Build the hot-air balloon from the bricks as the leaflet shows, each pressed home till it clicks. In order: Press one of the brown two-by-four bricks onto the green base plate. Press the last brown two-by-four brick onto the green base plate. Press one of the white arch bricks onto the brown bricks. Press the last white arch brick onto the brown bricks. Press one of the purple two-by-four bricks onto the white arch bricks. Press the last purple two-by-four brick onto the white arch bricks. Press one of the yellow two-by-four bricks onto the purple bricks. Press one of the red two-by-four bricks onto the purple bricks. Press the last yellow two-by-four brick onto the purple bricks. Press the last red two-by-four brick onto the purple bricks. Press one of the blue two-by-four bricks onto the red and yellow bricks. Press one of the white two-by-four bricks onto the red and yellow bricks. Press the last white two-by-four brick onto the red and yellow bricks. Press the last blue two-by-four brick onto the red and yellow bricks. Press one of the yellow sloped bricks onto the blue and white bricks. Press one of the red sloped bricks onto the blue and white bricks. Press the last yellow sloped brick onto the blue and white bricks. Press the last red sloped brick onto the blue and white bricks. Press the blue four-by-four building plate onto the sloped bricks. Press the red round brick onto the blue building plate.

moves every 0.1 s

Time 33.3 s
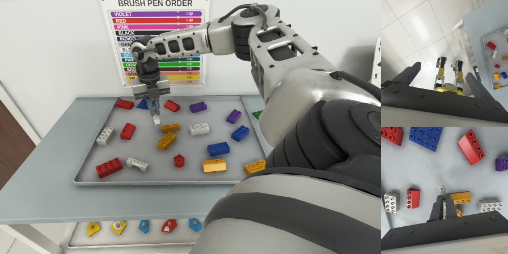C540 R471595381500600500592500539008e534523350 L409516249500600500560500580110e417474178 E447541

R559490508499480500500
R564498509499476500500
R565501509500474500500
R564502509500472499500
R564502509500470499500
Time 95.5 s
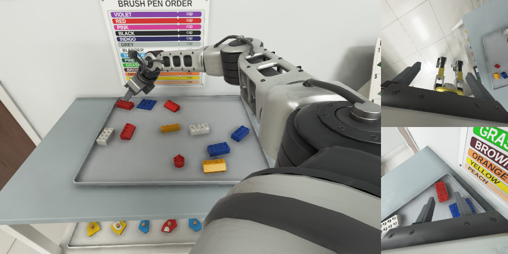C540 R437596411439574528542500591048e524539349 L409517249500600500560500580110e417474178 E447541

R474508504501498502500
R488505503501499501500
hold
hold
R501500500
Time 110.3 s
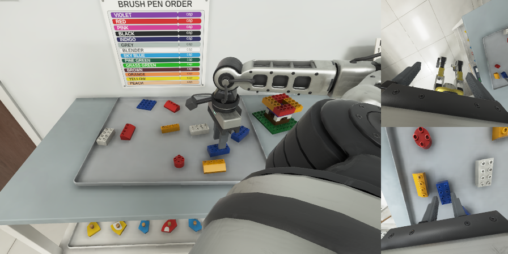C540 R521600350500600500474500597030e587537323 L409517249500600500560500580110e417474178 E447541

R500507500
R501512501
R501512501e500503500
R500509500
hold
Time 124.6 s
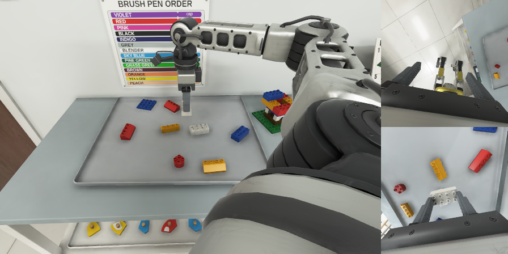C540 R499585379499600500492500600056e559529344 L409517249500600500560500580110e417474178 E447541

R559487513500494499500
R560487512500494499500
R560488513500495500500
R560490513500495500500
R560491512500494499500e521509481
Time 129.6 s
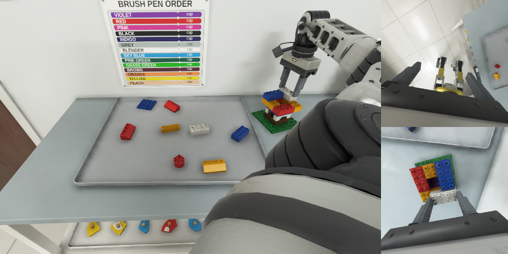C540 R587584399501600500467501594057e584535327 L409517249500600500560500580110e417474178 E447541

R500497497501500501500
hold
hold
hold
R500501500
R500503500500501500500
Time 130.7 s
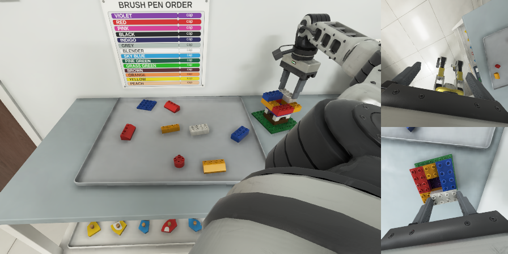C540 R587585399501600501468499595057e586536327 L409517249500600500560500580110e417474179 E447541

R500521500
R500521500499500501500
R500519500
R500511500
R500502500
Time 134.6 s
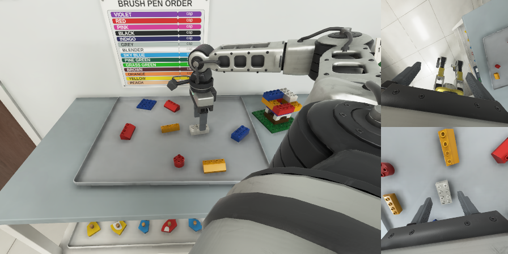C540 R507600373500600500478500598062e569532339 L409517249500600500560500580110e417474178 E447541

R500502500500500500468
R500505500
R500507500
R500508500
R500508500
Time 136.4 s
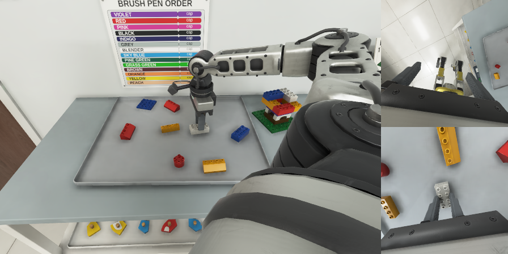C540 R507603373500600500479500598024e569533339 L409517249500600500560500580110e417474178 E447541

R508476501500505500500
R523472504500513500500
R539475507500521500500
R551483508500528500500e529508476 Le499500500
R552482508500532500500
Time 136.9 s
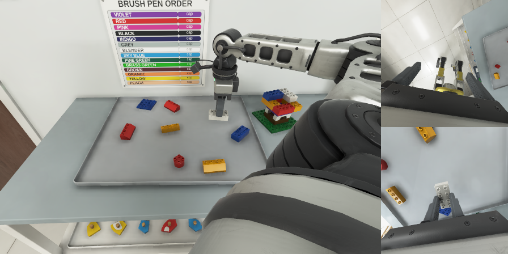C540 R526591376500600500515500599024e580534331 L409517249500600500560500580110e417474178 E447541

R544472507499534500500
R541465507499535499500
R542468507500535499500
R547478508500535499500e511507486
R552490509500535500500e511505486
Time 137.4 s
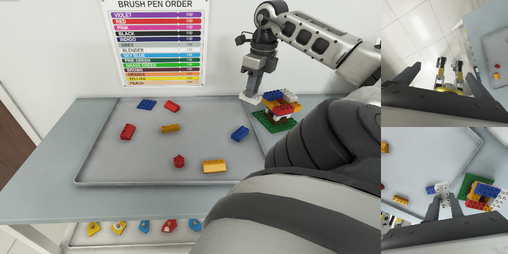C540 R550576381499600500574501568024e588537323 L409517249500600500560500580110e417475178 E447541

R554499509500532500500e512497485
R554501509500527499500e511491486
R545503508500520499500e507491491
R531507506501513499500
R517507504501507499500
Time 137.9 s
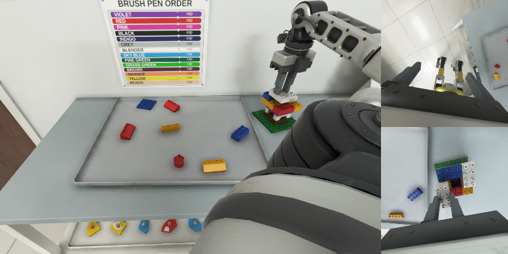C540 R574577385500600500594500533024e593534316 L409517249500600500560500580110e417474178 E447541

R507504501
R501501500500500500500
hold
hold
R500507500500500500508
R500513500
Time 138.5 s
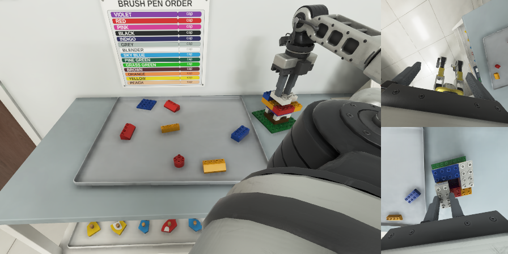C540 R575580385500600500595500532025e593535316 L409517249500600500560500580110e417474178 E447541

R499512501
R499509502
R499505501500500500508
hold
hold
hold
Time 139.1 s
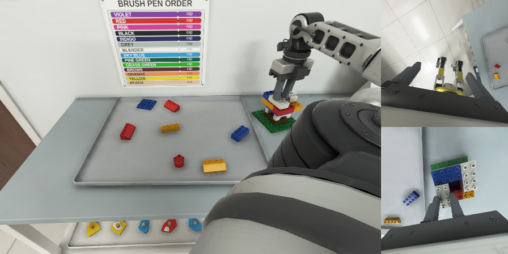C540 R574583385500600500595500532025e593535316 L409517249500600500560500580110e417474178 E447541

R500505500
R500509500
R500511500500500500508
R500514500
R501517500
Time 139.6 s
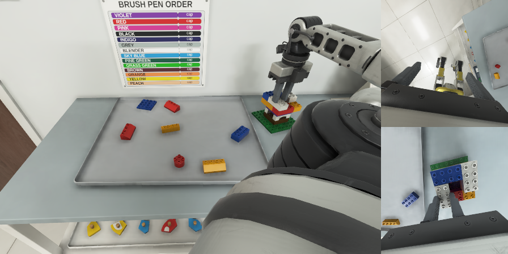C540 R574585386500600501595499532025e594535316 L409517249500600500560500580110e417475179 E447541

R501518500
hold
R501517500
R501509500e500505499
R501500500
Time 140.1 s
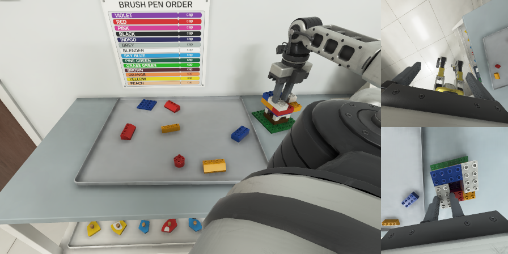C540 R574585386500600501595499532025e594535316 L409517249500600500560500580110e417475179 E447541

R501499500
R500499500
hold
hold
R500499500500500500510
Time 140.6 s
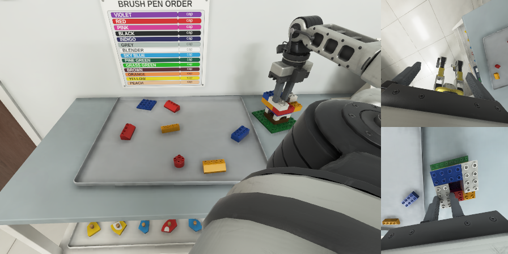C540 R574585385500600500595500532025e593536316 L409517249500600500560500580110e417474178 E447541

R500499500500500500505
hold
hold
hold
hold
R497491498500503500500
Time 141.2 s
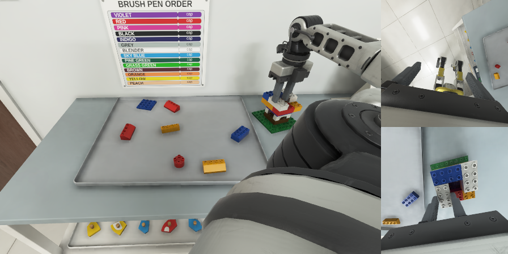C540 R574585385500600500595500531030e593536316 L409517249500600500560500580110e417475178 E447541

R491484495500507500500
R476485487500515500500
R462491478500524500500
R456497475500531500500e501504498
R455502475500535501500e499506501
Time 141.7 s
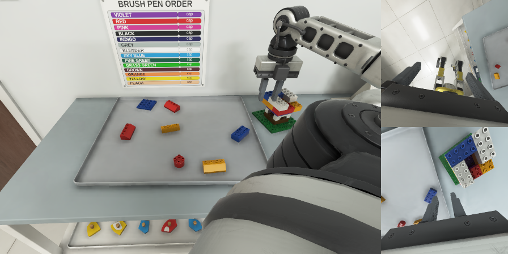C540 R557579375501600501600499491030e594535314 L409517249500600500560500580110e417474178 E447541

R457512476500536501500
R462522478499536501500
R470534483499534501500
R477541488500530500500e497500505
R486536492500521500500e497503504
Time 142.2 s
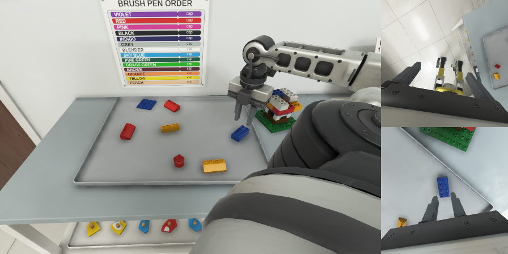C540 R540595366501600500576499435030e593535316 L409517249500600500560500580110e417474178 E447541

R493526496500513501500
R498513499500506501500
R500504499
R500500500
hold
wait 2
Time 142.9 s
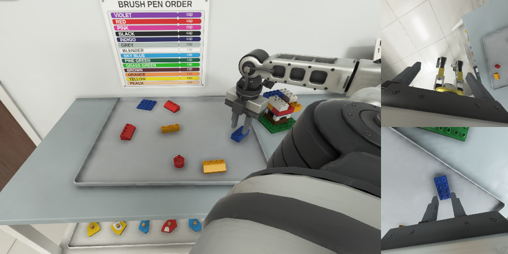C540 R539600365500600500571500430030e592536317 L409517249500600500560500580110e417475178 E447541

R500506501
R500512501
R500512500
R500509500
hold
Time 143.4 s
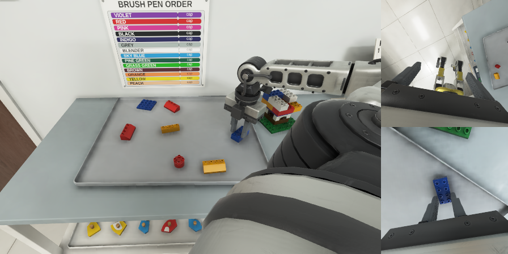C540 R539605365500600500571500430030e592536318 L409517249500600500560500580110e417475178 E447541

hold
hold
R500500500500500500482
hold
hold
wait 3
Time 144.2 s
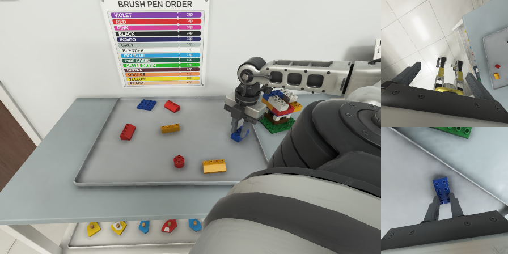C540 R539605365500600500571500430024e592536318 L409517249500600500560500580110e417475178 E447541

R500494500
R500482500
R503467501500503500500
R508452503500507500500e504503494
R520448508500511500500e504506493
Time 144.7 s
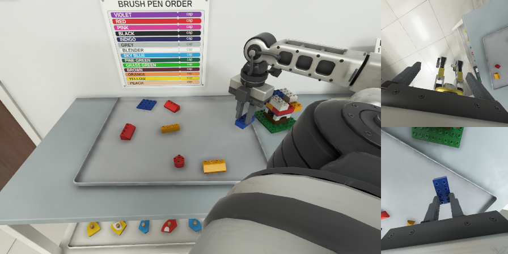C540 R542588366500600501566501425024e593536316 L409517249500600500560500580110e417474178 E447541

R536454515500514500500e505501492
R549467520499516500500e505491493
R557483523499517499500
R560493525500516499500
R560499525501514499500
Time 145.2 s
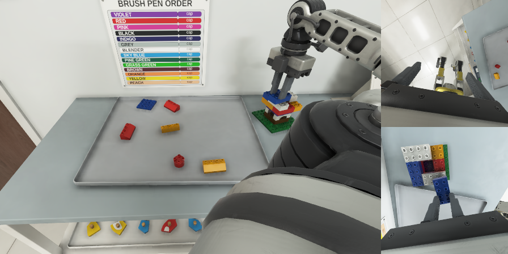C540 R570575378500600499541500409024e595533312 L409517249500600500560500580110e417474178 E447541

R551504521501511499500
R536508515500507499500e497503504
R521509509500504499500e498503503
R508505504
hold
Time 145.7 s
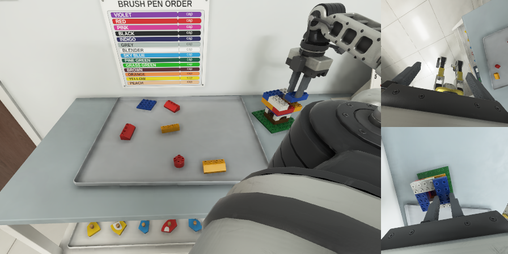C540 R584578384500600500532500405024e595533313 L409517249500600500560500580110e417474178 E447541

hold
hold
R501507501500500500508
R501513502
R499512502
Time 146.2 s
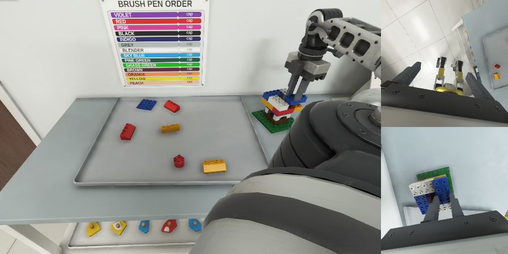C540 R584582384500600500532500405025e595534313 L409517249500600500560500580110e417475178 E447541

R497509501500500500508
R498505501
hold
hold
R500502500
R500505500
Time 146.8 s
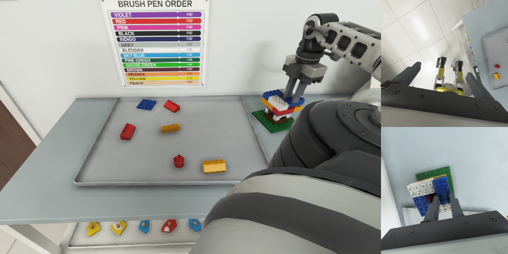C540 R583584384500600500532500405025e595534314 L409517249500600500560500580110e417475178 E447541

R500506500500500501500
R500507500500500502500
R500511500499500503500
R500514500
R500516501
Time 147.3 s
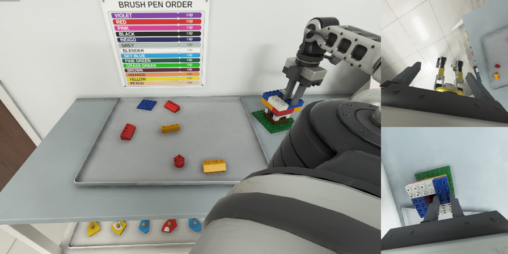C540 R584585385498600500532501405025e595534314 L409517249500600500560500580110e417475179 E447541

R500518501499500501508
R500519500
R500517500
R500509500
R500501500499500500500e500503501
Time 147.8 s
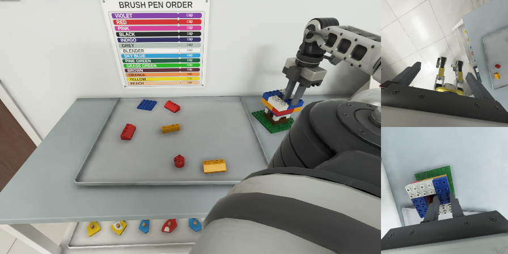C540 R584585385498600500532501405025e595534314 L409518249500600500560500580110e417475179 E447541

R500499500
hold
R500499500
hold
hold
hold
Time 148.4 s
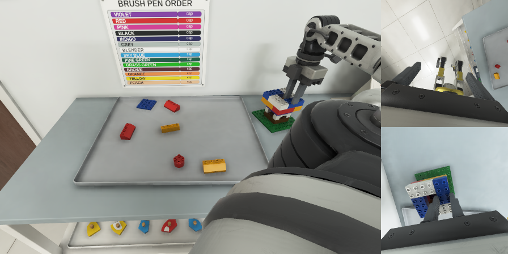C540 R583585385498600500532500405025e595534313 L409517249500600500560500580110e417474178 E447541

R500499500500499500510
R500500500500500500505
R500500500500500500500
hold
hold
hold
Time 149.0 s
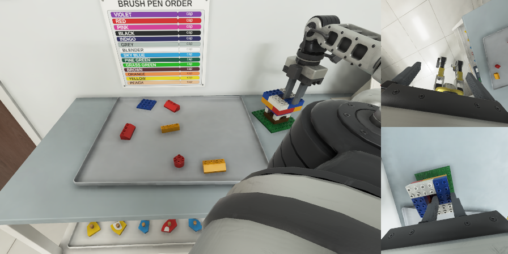C540 R583585385498600500532500405030e595534313 L409517249500600500560500580110e417474178 E447541

R496491498500496500500
R490483495500490500500
R478485488500481500500
R467491482500472500500e503501495
R463496480500466499500e503504494
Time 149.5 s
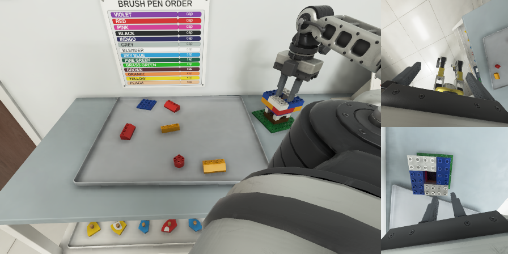C540 R572579379499600500563500422030e596534312 L409517249500600500560500580110e417474178 E447541

R464499481500464500500
R467502482499463500500
R469504482499463500500
R471506483500464500500e499502501
R473508484500464501500e500504500
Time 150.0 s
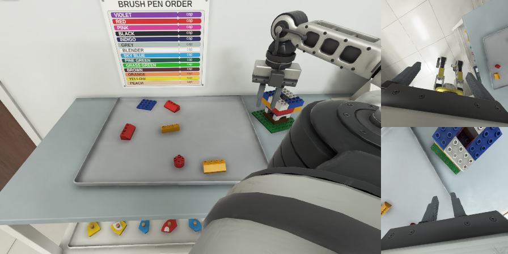C540 R555581369500600499598500481030e596534311 L409517249500600500560500580110e417475178 E447541

R474511485500464501500e500502500
R475513484500464500500e499501502
R476513485500463500500e498499504
R477513485500463500500e497499505
R476514484500464501500e497499505
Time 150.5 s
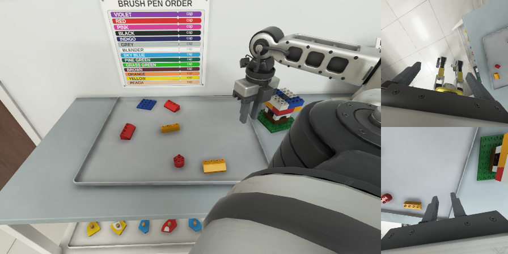C540 R541588360501600500587499549030e595534312 L409517249500600500560500580110e417475178 E447541

R476515483500464501500e496500506
R476515482500464500500e494499509
R475514481500464500500e494497510
R474513478500463500500e493498511
R473512476500464501500e493499511
